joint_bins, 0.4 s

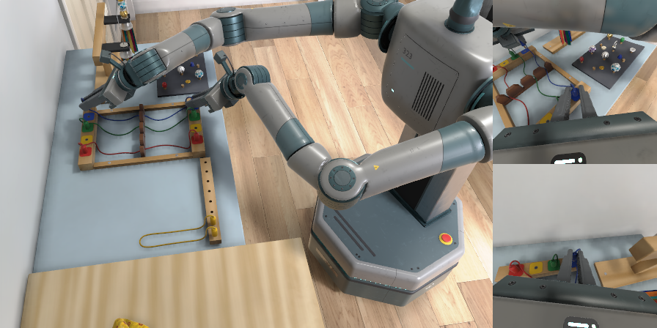R joints 77 39 -64 73 -154 82 66, 879 -487 832, 61 -50 -61, -63 -77 0, 13. L joints 76 -10 -75 84 -130 61 31, 606 -367 808, 36 -67 -65, -88 -47 0, 21. Torso joints 478. Base. Camera 981 554 1723, -33 -54 -77, -86 51 1

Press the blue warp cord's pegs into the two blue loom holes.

128 125 128 127 127 129 129 0 128 128 128 128 128 128 128 41 128 128 128 128
